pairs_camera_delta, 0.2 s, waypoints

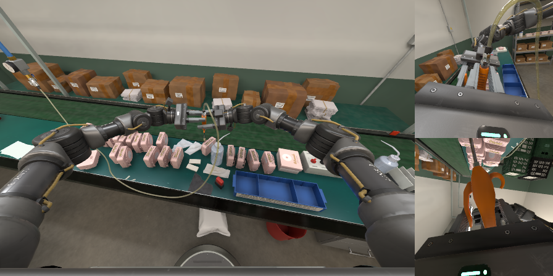R -33 -85 662, -97 10 22, 0 91 -41, 64. L -20 -96 620, 100 0 0, 0 93 -38, 21. Base. Head 0 46. Camera 737, 0 -70 -72

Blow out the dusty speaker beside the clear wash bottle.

R: position x=+0 y=+1 z=+0 rotation rx=+0.1 ry=+0.0 rz=+0.0 grip=-6 | L: position x=+0 y=-1 z=+0 rotation rx=+0.2 ry=-0.1 rz=-0.2 grip=-14 | base forward=+0 left=+0 turn_left=+0.0
